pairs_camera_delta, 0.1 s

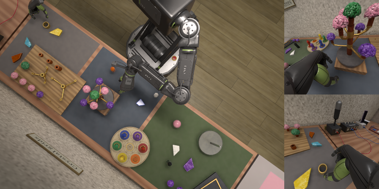R -640 -489 1415, 3 51 86, -100 9 -2, 42, tips 15 7 125, 15 86 125, 7 43 74, -10 41 66, -21 39 60. L -132 -51 1332, -38 8 92, 4 -99 10, 32, tips 15 -14 124, 15 -79 125, 7 -44 74, -10 -40 66, -21 -39 60. Base. Camera 1452, 0 -9 -100

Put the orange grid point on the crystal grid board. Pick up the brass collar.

R: position x=-4 y=-2 z=+3 rotation rx=+0.5 ry=+0.1 rz=+0.5 grip=+1 thumb thumb_x=+0 thumb_y=+0 thumb_z=+0 index index_x=+0 index_y=+0 index_z=+0 middle middle_x=+0 middle_y=+0 middle_z=+0 ring ring_x=+0 ring_y=+0 ring_z=+0 little little_x=+0 little_y=+0 little_z=+0 | L: position x=-18 y=-51 z=+5 rotation rx=+0.5 ry=-0.1 rz=+4.0 grip=+1 thumb thumb_x=+0 thumb_y=+0 thumb_z=+0 index index_x=+0 index_y=+0 index_z=+0 middle middle_x=+0 middle_y=+0 middle_z=-1 ring ring_x=+0 ring_y=+0 ring_z=-1 little little_x=+0 little_y=+0 little_z=+0 | base forward=+0 left=+0 turn_left=+0.0
